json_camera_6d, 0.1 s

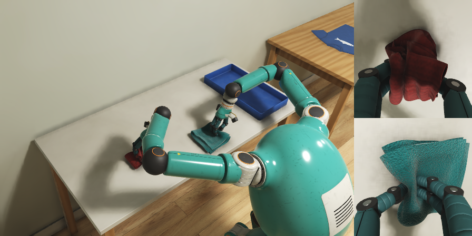R 195 68 1690, -26 83 49, -72 17 -67, 9, tips 0 -15 143, 12 11 146, -12 11 146. L -161 162 1540, -43 75 50, 85 16 50, 10, tips 0 12 144, 12 -16 146, -12 -16 146. Base. Camera 1976, 5 -76 -65
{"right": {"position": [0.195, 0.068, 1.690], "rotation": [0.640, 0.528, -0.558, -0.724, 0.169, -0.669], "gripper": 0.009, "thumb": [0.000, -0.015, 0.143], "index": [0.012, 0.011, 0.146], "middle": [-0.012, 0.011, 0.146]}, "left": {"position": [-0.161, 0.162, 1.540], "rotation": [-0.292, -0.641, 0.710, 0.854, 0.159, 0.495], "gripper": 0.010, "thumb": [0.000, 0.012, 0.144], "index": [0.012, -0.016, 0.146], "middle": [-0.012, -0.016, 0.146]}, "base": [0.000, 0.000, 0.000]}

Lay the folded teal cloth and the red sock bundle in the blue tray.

{"right": {"position": [0.193, 0.049, 1.670], "rotation": [0.666, 0.520, -0.535, -0.709, 0.216, -0.672], "gripper": 0.000, "thumb": [0.000, 0.008, 0.131], "index": [0.012, -0.010, 0.135], "middle": [-0.012, -0.011, 0.135]}, "left": {"position": [-0.163, 0.124, 1.510], "rotation": [-0.388, -0.632, 0.671, 0.838, 0.063, 0.543], "gripper": 0.000, "thumb": [0.000, -0.014, 0.130], "index": [0.012, 0.007, 0.137], "middle": [-0.012, 0.005, 0.137]}, "base": [0.000, 0.000, 0.000]}
